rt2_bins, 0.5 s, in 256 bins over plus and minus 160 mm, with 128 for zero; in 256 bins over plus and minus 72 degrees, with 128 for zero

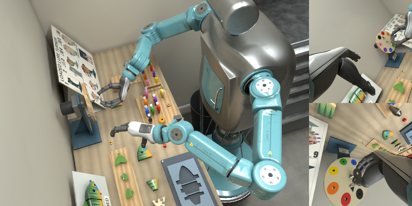R 595 -92 202, 100 0 -3, -3 64 -77, 28, tips 15 24 124, 24 67 125, 6 66 126. L 535 186 264, 45 -25 -86, -74 43 -51, 96, tips 15 12 123, 21 -106 124, 4 -106 125. Base. Camera 550 783 1182, -13 -61 -78, -95 29 -8

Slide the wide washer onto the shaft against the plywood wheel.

0 139 128 128 128 126 128 220 128 128 128 128 128 128 128 128 128 128 128 128 128 128 128 0 128 128 128 128 128 128 128 128 128 128 128 128
